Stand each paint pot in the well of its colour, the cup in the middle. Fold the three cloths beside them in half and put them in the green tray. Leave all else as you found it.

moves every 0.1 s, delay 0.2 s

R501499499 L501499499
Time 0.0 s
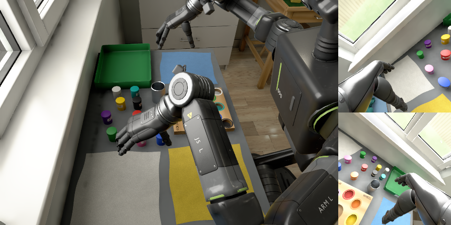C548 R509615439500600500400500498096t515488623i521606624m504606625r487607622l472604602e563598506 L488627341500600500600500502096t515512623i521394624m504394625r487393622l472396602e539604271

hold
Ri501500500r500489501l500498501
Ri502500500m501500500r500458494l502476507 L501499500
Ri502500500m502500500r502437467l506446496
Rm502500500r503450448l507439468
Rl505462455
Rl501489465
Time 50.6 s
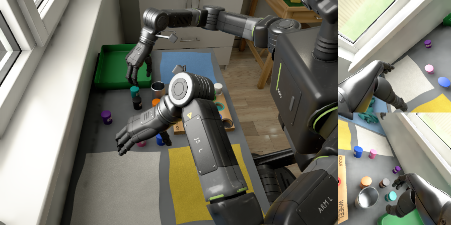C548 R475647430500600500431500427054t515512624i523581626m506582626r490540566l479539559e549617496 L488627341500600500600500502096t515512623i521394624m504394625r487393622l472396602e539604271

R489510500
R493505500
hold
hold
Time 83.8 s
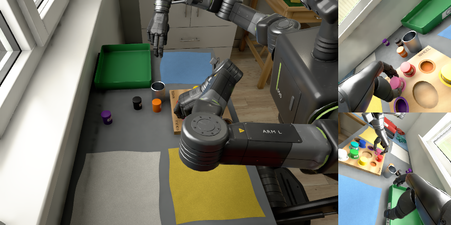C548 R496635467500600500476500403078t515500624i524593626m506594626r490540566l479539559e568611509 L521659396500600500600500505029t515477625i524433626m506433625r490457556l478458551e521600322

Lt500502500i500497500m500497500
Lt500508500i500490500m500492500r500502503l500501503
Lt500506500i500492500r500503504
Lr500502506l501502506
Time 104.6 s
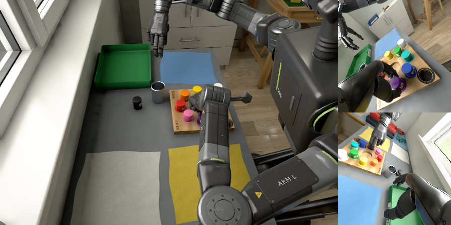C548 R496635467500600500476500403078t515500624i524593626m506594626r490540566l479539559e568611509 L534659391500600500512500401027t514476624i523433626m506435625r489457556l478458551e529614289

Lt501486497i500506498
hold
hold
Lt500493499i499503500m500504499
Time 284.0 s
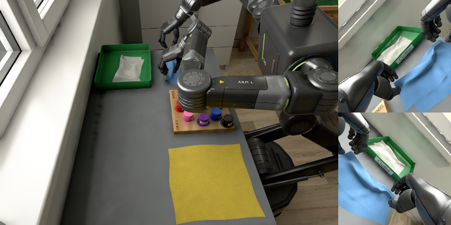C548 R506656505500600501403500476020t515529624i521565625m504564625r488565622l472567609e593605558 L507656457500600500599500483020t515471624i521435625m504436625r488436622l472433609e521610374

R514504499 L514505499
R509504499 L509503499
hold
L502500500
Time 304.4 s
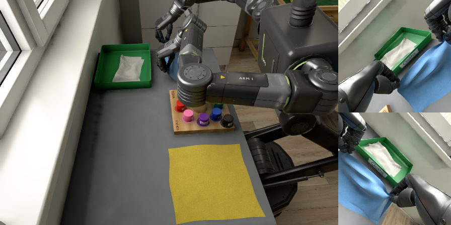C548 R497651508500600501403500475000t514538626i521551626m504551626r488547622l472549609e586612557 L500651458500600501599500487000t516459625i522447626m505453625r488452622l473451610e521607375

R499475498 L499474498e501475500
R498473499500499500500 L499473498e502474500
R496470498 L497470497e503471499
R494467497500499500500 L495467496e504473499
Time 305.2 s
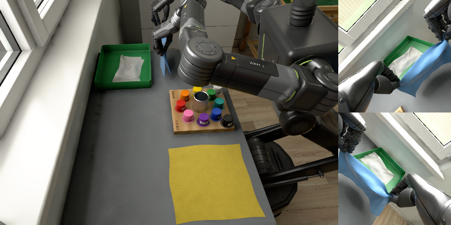C548 R493629507500600500404500473000t514538626i521551626m504551626r488547622l472549609e576612554 L496629456500600501599500487000t516459625i522447626m505453625r488452622l473451610e523586373

R471486494 L471486493
R468494495 L468494494
R468499495 L468499495
R471502495 L471502495
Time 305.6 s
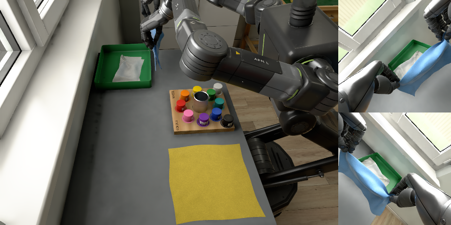C548 R480622505501600500404501471000t514538626i521551626m504551626r488547622l472549609e560613547 L484622454501600500599499487000t516459625i522447626m505453625r488452622l473451610e524582372

R478509496 L477510496
R485516497 L485517497
R492521498 L492521499
R497521499 L497521499e498509501
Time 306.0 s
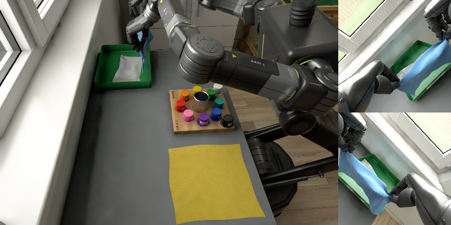C548 R470626503501600500404501471000t514538626i521551626m504551626r488547622l472549609e553615542 L473626453501600501599499487000t516459625i522447626m505453625r488452622l473451610e523586373

R499518499 L500518499
R500514499 L501514498
R500508499 L501508499
R501502499500500501500 L500502499
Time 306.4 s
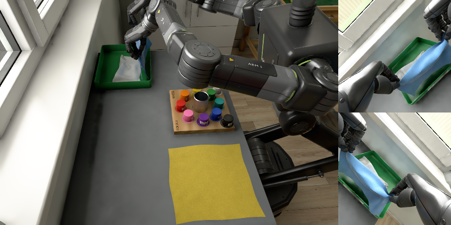C548 R468633503501600500404501471000t514538626i521551626m504551626r488547622l472549609e554618542 L472633453500600501599500487000t516459625i522447626m505453625r488452622l473451610e522588373

hold
hold
hold
hold
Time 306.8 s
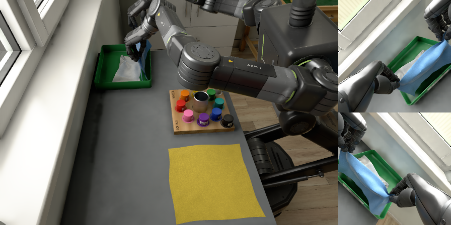C548 R468635503500600500404500472000t514538626i521551626m504551626r488547622l472549609e555619543 L472635453500600501599500487000t516459625i522447626m505453625r488452622l473451610e522590373

hold
hold
hold
hold
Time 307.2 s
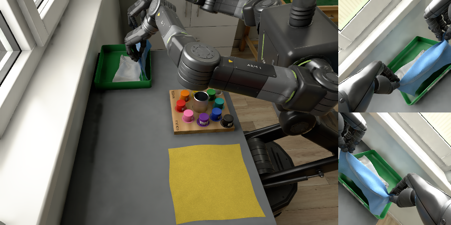C548 R468635503500600500404500472000t514538626i521551626m504551626r488547622l472549609e555619543 L472635453500600501599500487000t516459625i522447626m505453625r488452622l473451610e522590373

hold
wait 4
R498500499 L498500499
R494501499 L495502498
R492502499 L492503498500501500500
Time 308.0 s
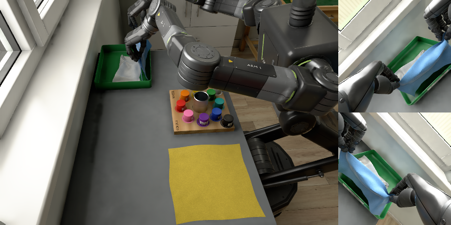C548 R468635503500600500404500472000t514538626i521551626m504551626r488547622l472549609e554619543 L472635453500600501599500487000t516459625i522447626m505453625r488452622l473451610e522590373

R491503499 L491503498
R490504498 L491504499
R490505498 L490506499
R489507499501499500500 L489508498
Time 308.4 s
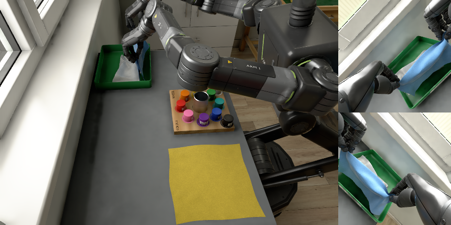C548 R465636503500600500404500471000t514538626i521551626m504551626r488547622l472549609e552619541 L469636452500600500599500486000t516459625i522447626m505453625r488452622l473451610e522591374

R488509498 L488509498
R488510498 L488510498
R489510498 L488510498500501501500
R488510498500500501500 L488510498
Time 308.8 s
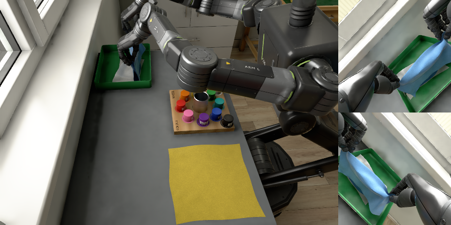C548 R459641503501600501404501470000t514538626i521551626m504551626r488547622l472549609e548621537 L463641452501600500599499486000t516459625i522447626m505453625r488452622l473451610e522595376

R488511498 L488511498
R487512498500499500500 L488512498
R488512498 L488512498500501500500
R488511498 L488512498
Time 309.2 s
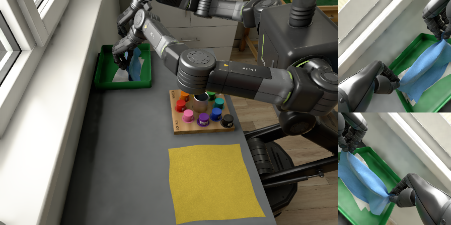C548 R454646502500600500405500470000t514538626i521551626m504551626r488547622l472549609e545623534 L457646452500600500599500485000t516459625i522447626m505453625r488452622l473451610e522598378

R488510499500500501500 L488510498
R488509498 L488509498
R489509498 L489509498
R489508498 L490508498
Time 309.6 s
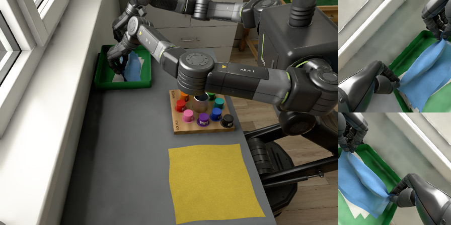C548 R448651502500600500405500469000t514538626i521551626m504551626r488547622l472549609e542624530 L452651451501600500599499484000t516459625i522447626m505453625r488452622l473451610e522602382

R490507499500499500500 L490507498
R491505498 L491507499500501501500
R492505498 L492506498
R493504498501500501500 L494504498
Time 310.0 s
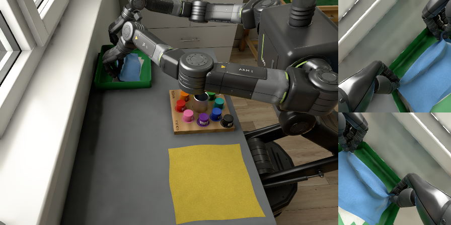C548 R443655501500600500405500469000t514538626i521551626m504551626r488547622l472549609e539625527 L447655451500600500599500484000t516459625i522447626m505453625r488452622l473451610e523605386

R494503499 L495503498
R497501499
hold
L501499498
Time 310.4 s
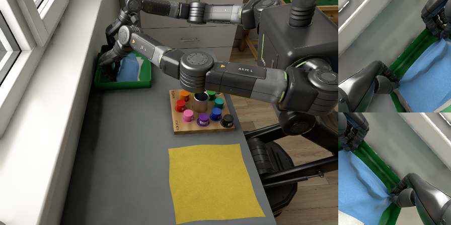C548 R440657501500600501405500468000t514538626i521551626m504551626r488547622l472549609e537625525 L444657451500600500599500484000t516459625i522447626m505453625r488452622l473451610e524606389

hold
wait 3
L502498499
L503497499
hold
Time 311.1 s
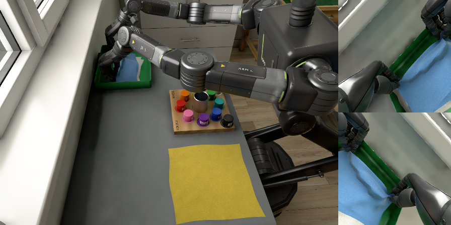C548 R440657501500600501405500468000t514538626i521551626m504551626r488547622l472549609e537625524 L443658451500600500599500484000t516459625i522447626m505453625r488452622l473451610e524606390

hold
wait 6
R499499499 L501499498
R498499499t504527488i499486494m500494496r500503500l500502500 L500500498t501476489i498516494m499503498r500498500l499497500
R497499499t502510495i500500498m500504498r500507500l499509501 L499500499t500494496i499502498m499492500r500493500l499492500
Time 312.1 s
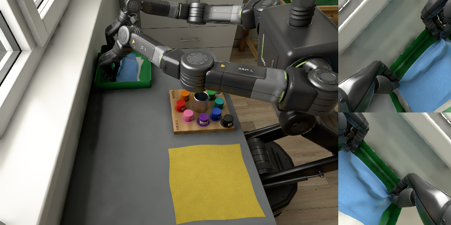C548 R440657501500600501405500468000t514538626i521551626m504551626r488547622l472549609e537625524 L444657451500600500599500484000t516459625i522447626m505453625r488452622l473451610e524606389

R497498499t501493499i500512501m500511500r499517500l499515500 L499499499t498511499i499489499m499484500r500483500l499482500
R496498499t501487499i499515499m501511499r500520501l500516500 L499498499t499515500i498485500m500486500r500486500l500485500
R496498498500500500500t501484500i499515499m500513500r500513500l501508499 L499498498t500517501i498483499m500486501r500492499l501492500
R497498498t500492500i500507499m500507500l501507499 L500498498t500508500i499491499m500493500r500494500l501494499
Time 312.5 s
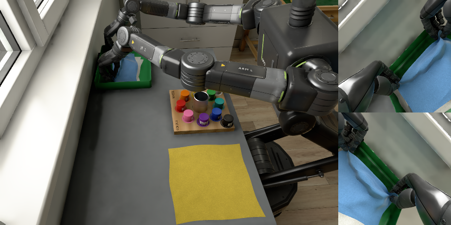C548 R438658501500600500405500468006t515537624i521558626m504559625r487559622l471561610e536624522 L443658451500600500599500484004t515463624i522444626m504442625r488441622l471439610e525606391

R498497499i500502500 L500497498t500502500i499498499m500496500r500495500
R499494499l500503500 L500495499i500501500
R501492499t500499500i500501500m500502500r500502500l500503500 L502491499t500501500i500499500m500498500r500497500l500497500
R504488499 L504487498
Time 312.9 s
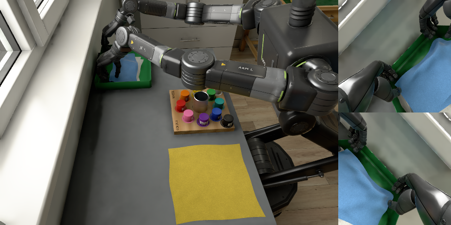C548 R436657501500600500405500468027t515525624i521568625m504568625r487568622l472570609e534623521 L442657451500600500599500484027t515474624i521432625m504433625r488433622l473431609e525606393

R508483499t500497500i500503500m500503500r500504500l500503500 L506483497t500503500i500498500m500497500r500497500l500497500
R513479498t500494500i500506500m500505500r500506500l500505500e506493510 L510480496t500506500i500494500m500494500r500494500l500494500e496487488
R519477497t500497500i500504500m500503500r500503500l500503500 L516478496t500503500i500497500m500497500r500497500l500497500
R525477495t500493500i500507500m500507500r500507500l500507500 L524477494t500507500i500493500m500493500r500493500l500494500
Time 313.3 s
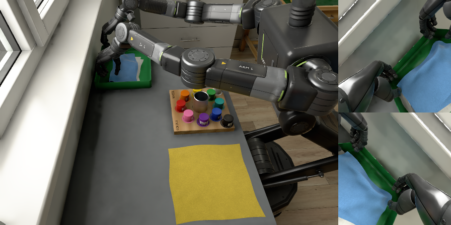C548 R438652501500600500405500468032t515524624i521570625m504571625r487571622l472573609e536622523 L443652450500600500599500484031t515476624i521430625m504430625r488430622l472427609e524603389

R528480493t500493500i500506500m500506500r500506500 L528480493t500507500i500494500m500494500r500494500l500494500
R519487495m500505500l500505500 L520487494
R508494498 Li500497500
Lr500499500
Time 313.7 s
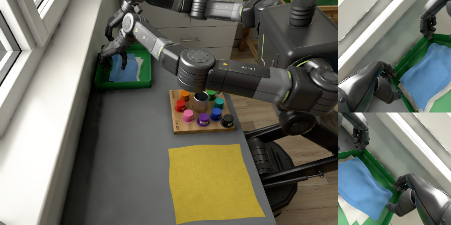C548 R448644499499600501405500468047t515516624i521578625m504578625r487579622l472580609e541621530 L452644448499600500599501484046t515484624i521422625m504422625r488422622l472420609e522597377

hold
L501498499
hold
R502497498
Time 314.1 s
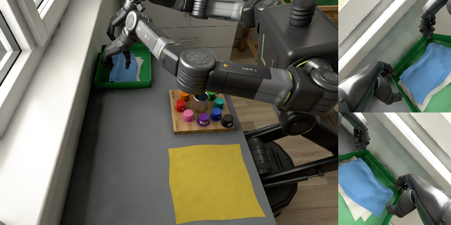C548 R448644499500600500405500468050t515514624i521579625m504579625r487580622l472581609e541621530 L452644448500600500599500484050t515486624i521421625m504421625r488421622l472419609e522597377

L501498499
hold
hold
R507496493 L507496492
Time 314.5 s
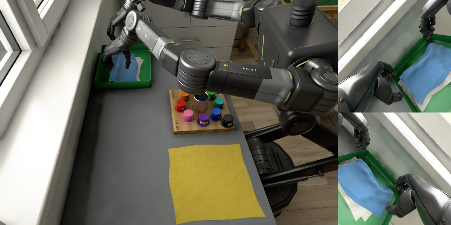C548 R448643499500600500405500468050t515514624i521579625m504579625r487580622l472581609e541621530 L452643448500600500599500484050t515486624i521421625m504421625r487420622l472419609e522597377

R513494486 L513494485
R518492480 L517492480
R519492478 L520492479e499492472
R521492477 L521492478
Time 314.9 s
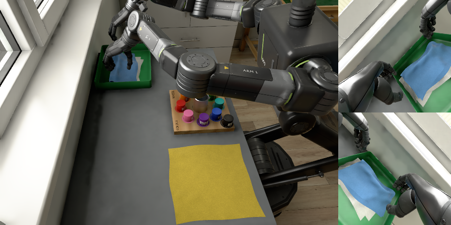C548 R452642494500600500405500468050t515514624i521579625m504579625r487580622l472581609e542621531 L456642443499600500599501484050t515486624i521421625m504421625r488420622l472419609e521596370

R522491476 L522492476500500499500
R524490473 L523491473
R524490470e500497500 L525491469
R524492467 L524491466
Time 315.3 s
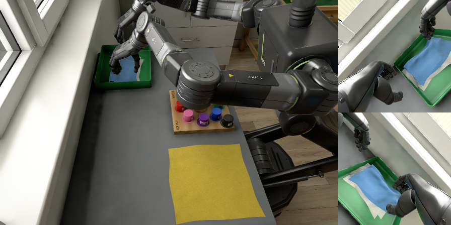C548 R460639486500600500405500469050t515514624i521579625m504579625r487580622l472581609e543622533 L464639435499600500599501484050t515486624i521421625m504421625r488420622l472419609e521593360

R523492463 L523491463500499499500
R521494458 L521494459e512496460
R518495456 L518496456e515497458
R516497453 L516498453e518500457
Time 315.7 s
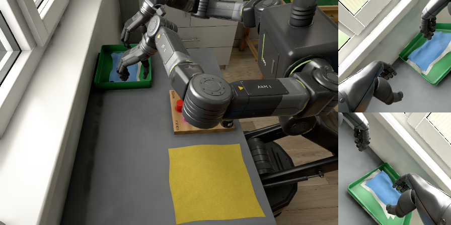C548 R470636469500600500405500469050t515514624i521579625m504579625r487580622l472581609e541621530 L474636419500600500599500485050t515486624i521421625m504421625r488420622l472419609e526590339

R514498450 L514498450e521503457
R513498448 L513498448e525504456
R513499448 L512499447500499500500e528505457
R513499447500501500500 L513500447e531506459
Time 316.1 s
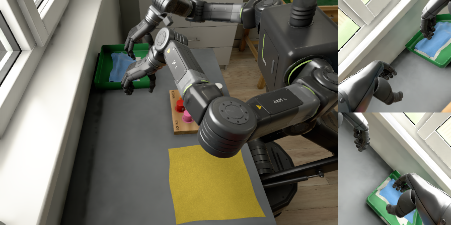C548 R476635449500600500405500469050t515514624i521579625m504579625r487580622l472581609e533621519 L480635398500600500599500485050t515486624i521421625m504421625r488420622l472419609e535591320

R513499445 L513500445e535507460
R513498445 L513499445e538506463
R514499445 L514499445
R514499445 L515499445
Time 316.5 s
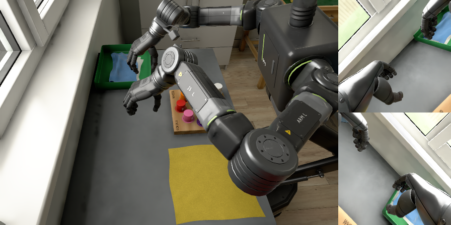C548 R481635426500600501405500469050t515514624i521579625m504579625r487580622l472581609e525621503 L485635376500600501599500485050t515486624i521421625m504421625r488420622l472419609e550594303

R515500446e489489457 L515499446
R520500448e490476463 L519500448500499499500
R525501451e493474465 L525501451
R531503457e497487465 L531503457
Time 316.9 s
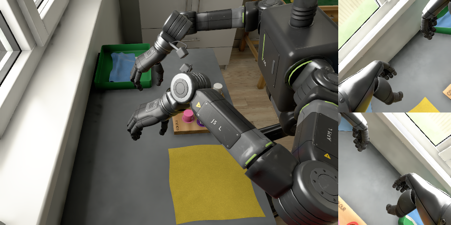C548 R488636403500600501405500469050t515514624i521579625m504579625r487580622l472581609e520615485 L492636352500600501599500486050t515486624i521421625m504421625r488420622l472419609e569598290

R536504461e499489465 L536504461
R539506466e500486469 L539505465
R540505468e501476471 L540505469499499500500
R540505471e503469471 L540505472
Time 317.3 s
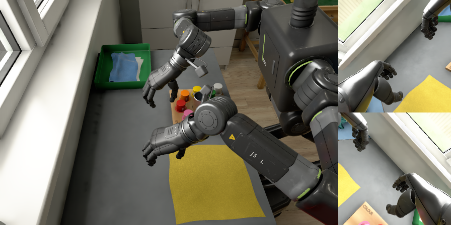C548 R502638386500600501405500469050t515514624i521579625m504579625r487580622l472581609e519609471 L506638335500600501599500486050t515486624i521421625m504421625r488420622l472419609e592602284

R539505472e505466471 L539506472
R537506474e508467469 L537506472
R534507476500501500500e510479467 L535507475
R531511478e509495470 L532510478
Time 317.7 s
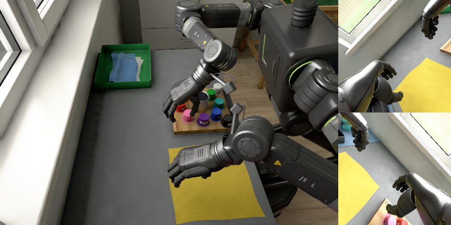C548 R518641374500600501405500469050t515514624i521579625m504579625r487580622l472581609e521595458 L522641323500600500599500487050t515486624i521421625m504421625r488420622l472419609e615606284

R529516480e509506470 L529515480
R524520484e507511476 L523521484
R519524489e506519480 L518525489500499500500
R512526493 L512526494
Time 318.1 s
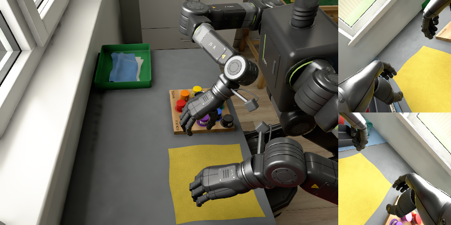C548 R528646366500600501404500470050t515514624i521579625m504579625r487580622l472581609e524595449 L533646315500600500599500487050t515486624i521421625m504421625r488420622l472419609e628608287

R508526497 L508525497e512501505
R505524499e502522495 L505524499e507503503
R504521500e501528497 L504520499
R502513500e501521498 L502512500
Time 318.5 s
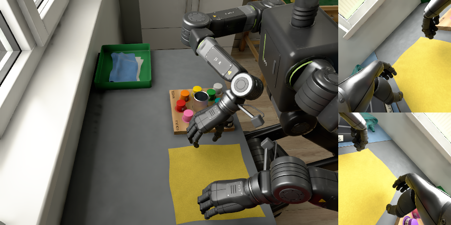C548 R533658363500600501405500470050t515514624i521579625m504579625r487580622l472581609e526604443 L537658312500600500599500488050t515486624i521421625m504421625r488420622l472419609e637609291

R500503500 L501503501
hold
L501499501
hold
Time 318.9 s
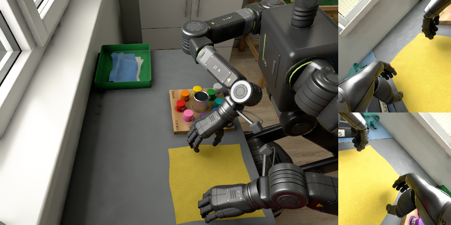C548 R534662363500600501405500470050t515514624i521579625m504579625r487580622l472581609e526609443 L538662312500600500599500488050t515486624i521421625m504421625r488420622l472419609e638609291

hold
R500499502 L499499502
R499500503 L499500502
R499500503 L499500502
hold
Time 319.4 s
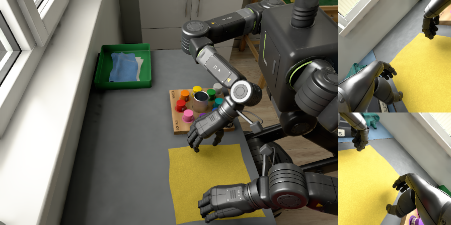C548 R533662363500600501405500470050t515514624i521579625m504579625r487580622l472581609e526609443 L538662312500600500599500488050t515486624i521421625m504421625r488420622l472419609e638609291

hold
R500500501 L501499501
R500503500499501499500 L501502502
R500506500e501512499 L501506502
R500507500e502516500 L500507502
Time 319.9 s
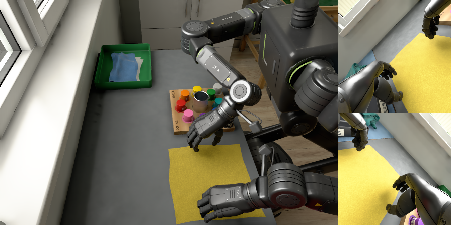C548 R533662363500600501405500470050t515514624i521579625m504579625r487580622l472581609e526610444 L538662312500600500599500488050t515486624i521421625m504421625r488420622l472419609e637609291

R500507501e502515500 L500507501
R500505501 L500505501
R501504501 L500503501
hold
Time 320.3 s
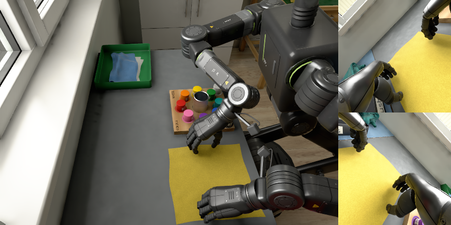C548 R533666363501600500404501471050t515514624i521579625m504579625r487580622l472581609e526615444 L538666312500600500599500488050t515486624i521421625m504421625r488420622l472419609e637609291

R501500501 L501500501
hold
hold
hold
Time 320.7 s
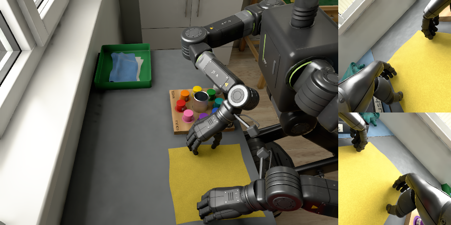C548 R533666363501600500404501471050t515514624i521579625m504579625r487580622l472581609e526616444 L538666313500600500599500488050t515486624i521421625m504421625r488420622l472419609e637609291

hold
R500500501e501505499 L500500501
R500502501e502510499 L500502501
R500502501e502511499 L500502501
R500502501e503510499 L500501501
Re502507499
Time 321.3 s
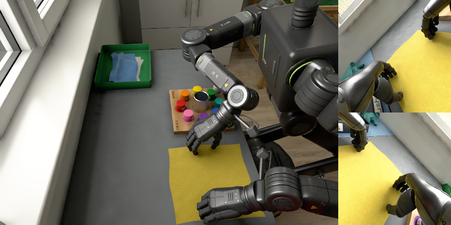C548 R533667363501600500404501471050t515514624i521579625m504579625r487580622l472581609e526619444 L538667313500600500599500488050t515486624i521421625m504421625r488420622l472419609e637609291

hold
Lm500499501
hold
Rt500504500i500498500m500498500r500497500l500496500 Lt500497500i500503500m500502500r500503500l500504500
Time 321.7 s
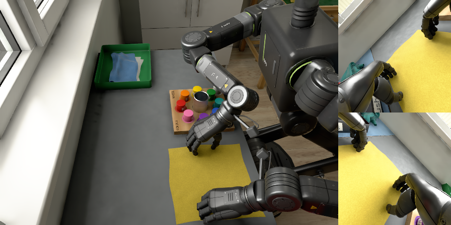C548 R533667363500600500404500471050t515514624i521579625m504579625r487580622l472581609e527620444 L538667313500600500599500488050t515486624i521421625m504421625r488420622l472419609e637609291

Rt500506500i500495500m500496500r500495500l500494500 Lt500495500i500505500m500505500r500505500l500506500
Rr500495500 Lt500495500r500505500l500506500
Ri500496500m500496500r500494500l500494500 Lt500495500i500505500r500505500l500506500
Rt500504500i500496500m500496500r500494500l500494500 Li500505500m500505500r500505500l500506500
Rt500504500i500496500m500496500r500494500l501494500 Lt500495500i500505500m500505500r500505500l500505500
